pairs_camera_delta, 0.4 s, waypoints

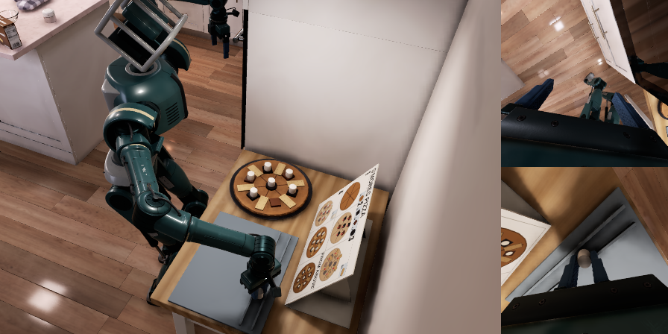R 25 364 1254, -4 72 70, -79 41 -46, 23. L -128 -498 1807, -2 71 70, 45 63 -63, 110. Base. Camera 1176, 3 -71 -70

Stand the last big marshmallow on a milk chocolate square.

R: position x=+8 y=-50 z=+3 rotation rx=+0.0 ry=+0.1 rz=+0.0 grip=-3 | L: position x=+0 y=+0 z=+0 | base forward=+0 left=+0 turn_left=+0.0
